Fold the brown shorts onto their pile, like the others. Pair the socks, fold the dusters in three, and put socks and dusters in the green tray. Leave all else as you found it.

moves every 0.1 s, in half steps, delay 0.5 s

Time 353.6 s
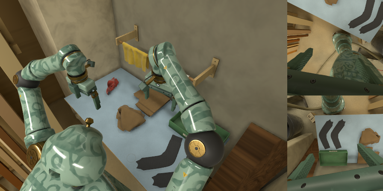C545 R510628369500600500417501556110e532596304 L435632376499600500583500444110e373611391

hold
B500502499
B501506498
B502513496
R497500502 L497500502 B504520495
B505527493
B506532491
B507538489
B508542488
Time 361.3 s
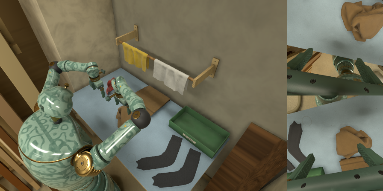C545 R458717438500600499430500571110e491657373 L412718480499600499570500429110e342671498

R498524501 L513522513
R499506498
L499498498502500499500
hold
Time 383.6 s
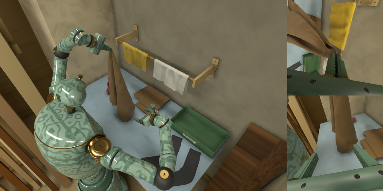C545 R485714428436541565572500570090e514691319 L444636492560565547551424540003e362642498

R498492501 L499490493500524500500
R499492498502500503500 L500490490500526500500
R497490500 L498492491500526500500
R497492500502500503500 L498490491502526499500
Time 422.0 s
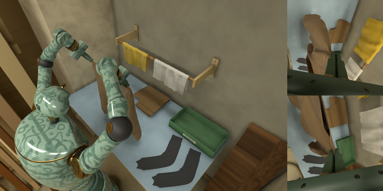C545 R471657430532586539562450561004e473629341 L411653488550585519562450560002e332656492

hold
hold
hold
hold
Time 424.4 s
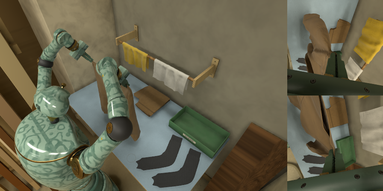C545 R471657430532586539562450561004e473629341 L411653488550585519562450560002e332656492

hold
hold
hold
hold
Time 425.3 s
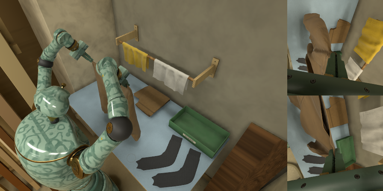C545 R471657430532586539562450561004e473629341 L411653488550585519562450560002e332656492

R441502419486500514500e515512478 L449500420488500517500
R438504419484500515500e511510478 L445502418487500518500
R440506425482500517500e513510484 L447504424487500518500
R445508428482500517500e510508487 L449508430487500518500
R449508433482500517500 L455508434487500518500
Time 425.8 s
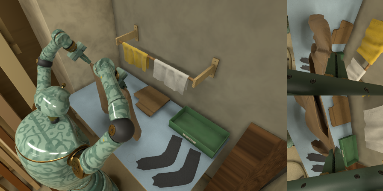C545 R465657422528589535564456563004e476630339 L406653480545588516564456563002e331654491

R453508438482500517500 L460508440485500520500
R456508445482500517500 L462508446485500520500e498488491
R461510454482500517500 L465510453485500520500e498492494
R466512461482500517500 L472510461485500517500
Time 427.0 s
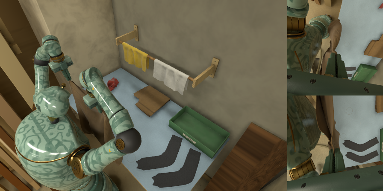C545 R441664389498600503572499570004e481635332 L383660448510599491571500570002e330649487

R499576498 L498572497498500504500e491538517
R500570500 L500568500
R505566503 L504566505498500501500
R509568508 L509566508
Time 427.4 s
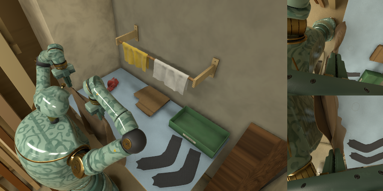C545 R439677388495600497571506570004e486640335 L381672447504599488571505570002e330654491

R512566511 L512566511
R513562513 L513564513
R516558513502500499500e512522508 L514558514503500500500
R517556515502500496500 L517556518504500499500
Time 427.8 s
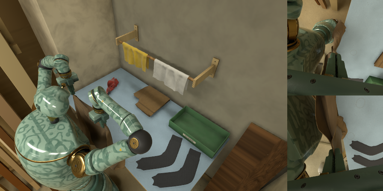C545 R439693387494600494571508570004e491646337 L381688447501599487571508570002e329663494

R521554519502500496500 L519554521505500496500
R523554523503500498500 L524552524505500496500
R527552524505500496500 L528552529506500498500
R531550526 L532550531506500498500
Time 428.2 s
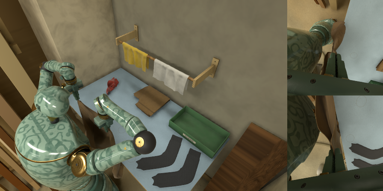C545 R442709390494600494571508570004e495654341 L384704450501599487571509570002e328672497

R534548529503500495500 L535548534506500498500
R535546534 L537546540
R539544536503500495500 L539546543505500496500
R539542536 L542542543506500498500
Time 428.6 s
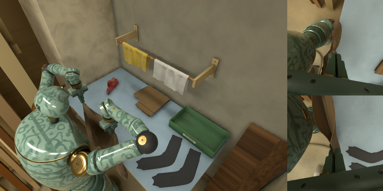C545 R446720394496600496571506570004e497658343 L389714454502599489571506570002e328676498

R534532529503500498500 L536532535506500498500
R526522523503500498500 L528520526
R514510512 L514510514
L504502505
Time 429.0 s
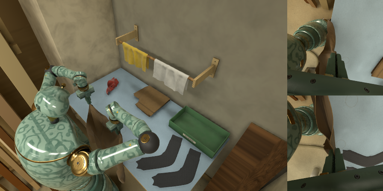C545 R454731402499600498571502570004e500665347 L397726463504600492571503570002e331681500

hold
hold
hold
hold
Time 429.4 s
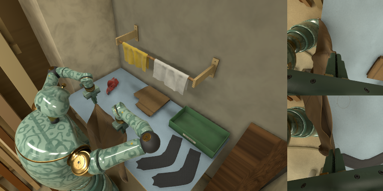C545 R459737407500600500571500570004e500668349 L403731468504600494571501570002e334683500

hold
B504501500
B509502500
B514504501
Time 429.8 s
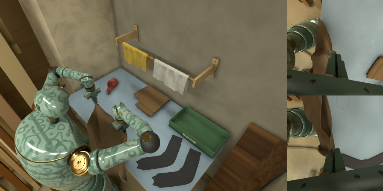C545 R460737408500600500571500570004e500668349 L404732469505600495571500570002e335684500

B518505501
B522505501
B524506501
B525506501
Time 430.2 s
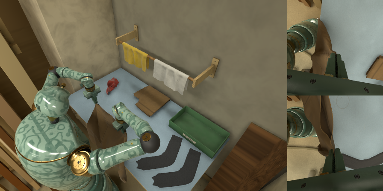C545 R460737408500600500571500570004e501668349 L404731469505600495571500570002e335683501

B525506501
B525506501
B523506501
B520505501
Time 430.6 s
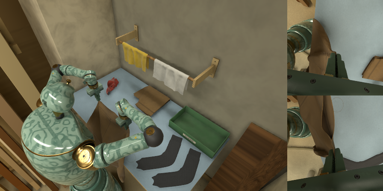C545 R465737417500600500571500570004e506668358 L409731478505600495571500570002e340683510

B515504501
B511503501
hold
hold
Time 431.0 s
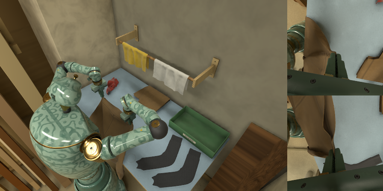C545 R470737425500600500571500570004e511668366 L414732486505600495571500570002e344683516

hold
hold
hold
L500498500
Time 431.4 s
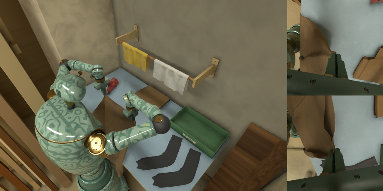C545 R473737431500600500571500571004e514668372 L417732492505600495571500571002e347683522

hold
hold
hold
hold
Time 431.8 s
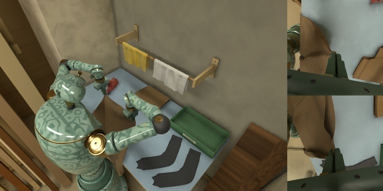C545 R473737431500600500571500571004e514668372 L417731491505600495571500571002e347683523

hold
hold
hold
hold
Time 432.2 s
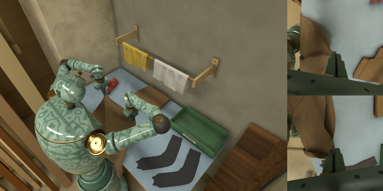C545 R473737431500600500571500571004e514668372 L417731491505600495571500571002e347683523

hold
hold
hold
hold
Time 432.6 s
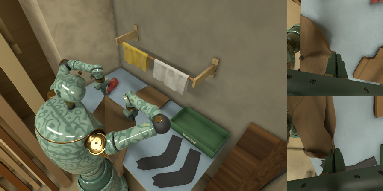C545 R473737431500600500571500571004e514668372 L417731491505600495571500571002e347683523

hold
hold
hold
hold
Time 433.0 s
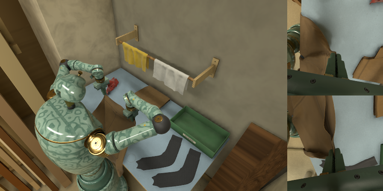C545 R473737431500600500571500571004e514668372 L417731491505600495571500571002e347683523

hold
hold
hold
R507508505 L505508506
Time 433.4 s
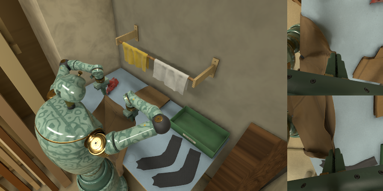C545 R473737431500600500571500571004e514668372 L417731491505600495571500571002e347683523

R512518511 L513520513
R519528518 L519534521501500502500
R525534521 L522540524
R526538523 L524542524
R525538521 L526544526
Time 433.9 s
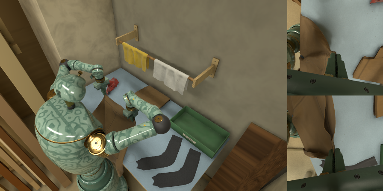C545 R473737431500600500571500571004e514668372 L417731491505600495571500571002e347683523

R525538521 L524544527503500500500
R523538523 L523544525
R523538523 L524542524503502500500
R523538520500502497500 L524542524
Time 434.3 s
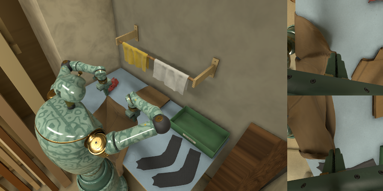C545 R477742434500600500571500571004e515671374 L420738495504600495571501571002e350686523

R522538518 L524544524
R523540520 L523544525503500500500
R522540521 L523544525
R521540519500500500500 L524544524
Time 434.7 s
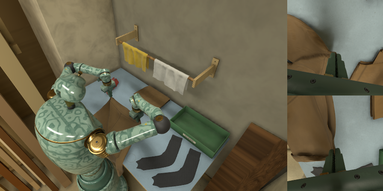C545 R482751439500600500571500571004e515676378 L426748501504600496571501571002e354690524

R522540518 L524546524503500500500
R522540518 L522544524
R519542518 L522544524503500500500
R519540518 L522546524
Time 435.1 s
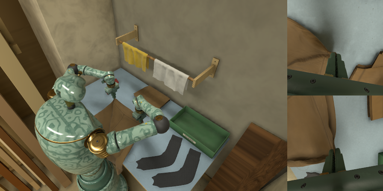C545 R487761445500600500571500570004e515682382 L432758507503600496571500570002e360696523

R521540517 L522546524504500502500
R520542515 L522546524
R520542515 L523544523504500502500
R517542515 L520542522
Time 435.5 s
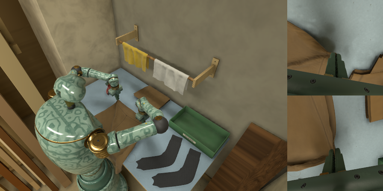C545 R491768448500600500572500570004e515687385 L436767511502600497571500570002e364699523

R514534512 L515536519
R511524507 L511526514503500500500
R505512503 L506512508
hold
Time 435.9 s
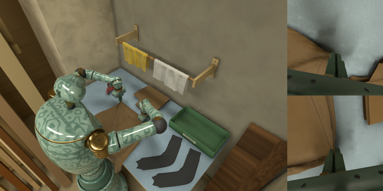C545 R496779453500600500572500570004e513694390 L442778517501600498571500570002e372705521

hold
hold
hold
hold
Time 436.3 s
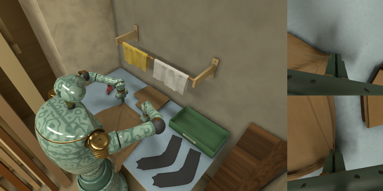C545 R498785455500600500571500570004e512698391 L445785520500600499571500570003e376708519

hold
hold
hold
hold
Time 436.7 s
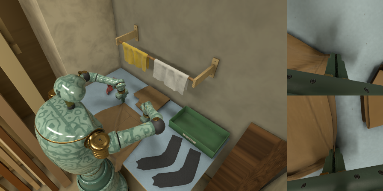C545 R498786456500600500572500570004e512698392 L445785520500600500571500570003e376708519

hold
hold
hold
hold
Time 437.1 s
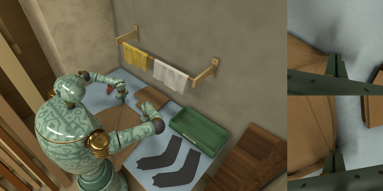C545 R498786455500600500572500570004e512698392 L445785520500600500571500570003e376708519

hold
hold
hold
hold
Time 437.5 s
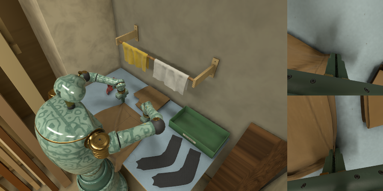C545 R498786455500600500572500570004e512698392 L445785520500600500571500570003e376708519

hold
hold
hold
L498500501500500500517
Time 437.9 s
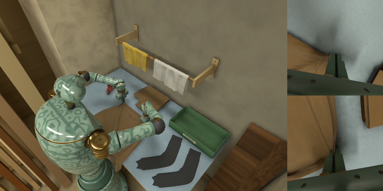C545 R498786455500600500572500570004e512698392 L445785520500600500571500570003e376708519

hold
L500494503500500500526
L502476506
L505454509500500500508
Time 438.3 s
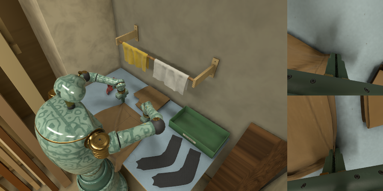C545 R498786455500600500572500570004e512698392 L445785520500600500571500570003e376708519

L505438509500504500500
L502430506500508500505
L500432497500514500500
L498438484500520500505
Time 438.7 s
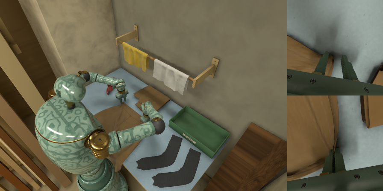C545 R498786455500600500572500570004e512698392 L445785521500600500571500570034e376708519

L496440473501524502500
L494442464500526503506
L491446451498526501500
L489450445500524500500
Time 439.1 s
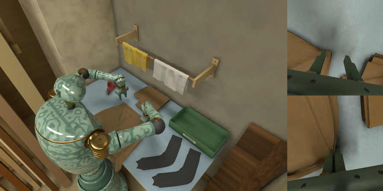C545 R498786455500600500572500570004e512698392 L446774523500600500573500568047e375702521

L490458449500518500500
L493472459498512501500
L497486477498506501500
L498496491500504500503
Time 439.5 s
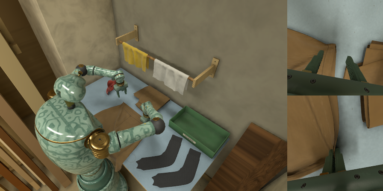C545 R498786455500600500572500570004e512698392 L445759516500600500585500553058e373692522

hold
hold
hold
hold
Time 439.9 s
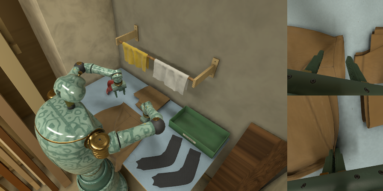C545 R498786455500600500572500570004e512698392 L443752507500600500591500542058e373689522

hold
hold
hold
hold
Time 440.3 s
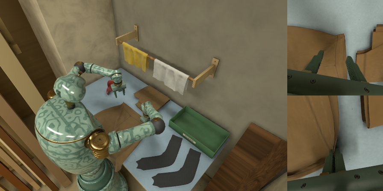C545 R498786455500600500572500570004e512698392 L443752506500600500591500541058e373688522

R501498504 B498499500
R502498509 B496497500
R502500512 B495496500
R502500516 B493495500
R502500522 B492494500
R503498523 B490493500
R506498526 B489492499
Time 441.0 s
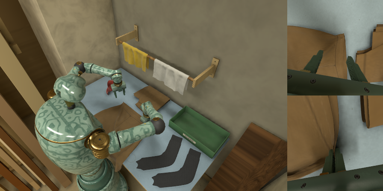C545 R498786456500600500571500570004e511698391 L443752506500600500591500541061e373689521

R505498529 B488491499
R504498530 B488491500
R505500532 B487491500
R505500532 B487491500
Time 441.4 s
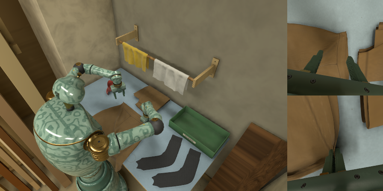C545 R498786456500600500571500570004e510699391 L443752503500600500591500541061e372689518

R505498529 B487491500
R505498529 B488491500
R505500529 B488491499
R504500527 B489492499
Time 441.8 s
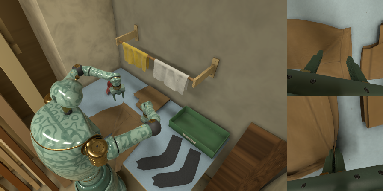C545 R498786456500600500572500570004e506700390 L442752496500600500591500541061e371688512

R503498523 B490493500
R502498519 B492494500
R502500516 B493495500
R503500513 B495496500
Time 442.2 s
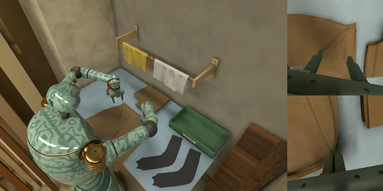C545 R498786456500600500572500570004e500702389 L441752490500600500591500541061e370688505

R500500510 B496497500
hold
hold
hold
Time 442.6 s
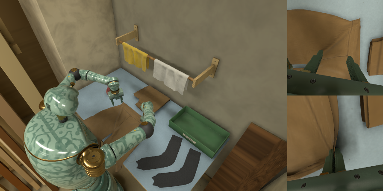C545 R498786456500600500572500570004e496703388 L440752485500600500591500541061e370688500

hold
L501498482499508498500
L506498462499516496500
L509500444497524492500
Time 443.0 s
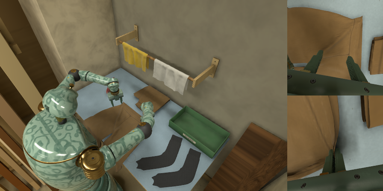C545 R498786456500600500572500570004e493704388 L440752482500600500591500541061e369689498

L511504430495530491500
L511504424495534491500
L511504424495534491500
L511506424494532492500
